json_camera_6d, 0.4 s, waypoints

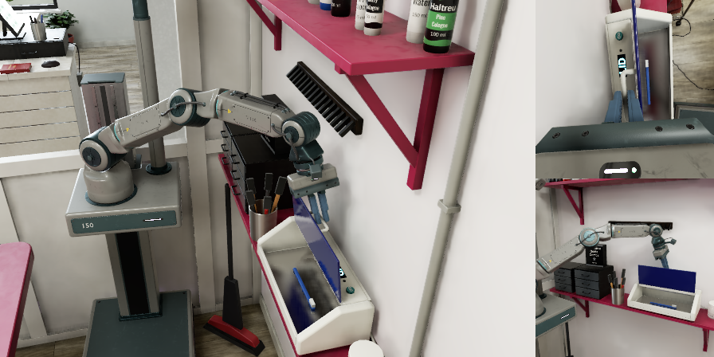R 130 94 1222, 24 92 29, -95 29 -12, 9. Camera 944, 1 -86 -51
{"arm": {"position": [0.130, 0.094, 1.222], "rotation": [0.195, 0.248, -0.949, -0.950, 0.288, -0.120], "gripper": 0.009}}

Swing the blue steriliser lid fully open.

{"arm": {"position": [0.134, 0.092, 1.222], "rotation": [0.202, 0.252, -0.946, -0.947, 0.298, -0.123], "gripper": 0.022}}
